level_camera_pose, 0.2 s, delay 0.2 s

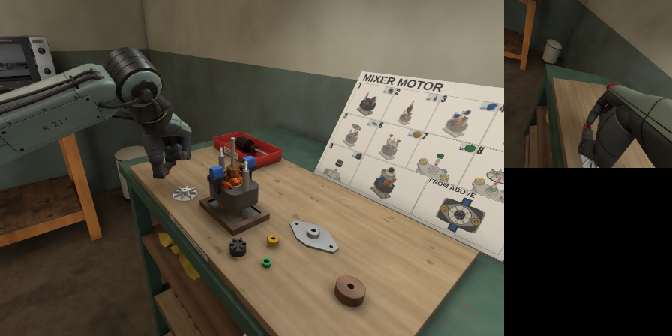R -189 294 572, 0 100 0, 11 0 99, 1, tips 22 40 129, 24 69 131, 8 52 80, -13 49 72. Camera 350, 1 43 90, 100 -2 0
R453573393500600500511500599001t500500500i500500500m500500500r500500500

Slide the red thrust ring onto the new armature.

R466554386500600500506500600000t501507497i501494497m500501496r500501496
